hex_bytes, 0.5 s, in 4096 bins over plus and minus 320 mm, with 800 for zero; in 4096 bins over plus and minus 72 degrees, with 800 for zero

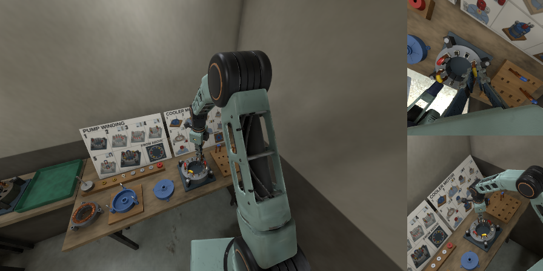R -25 597 510, 0 100 -1, 39 1 92, 10. Base. Camera 696, 0 67 74, 100 0 0

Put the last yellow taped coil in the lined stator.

80080084C800800800F39800800800
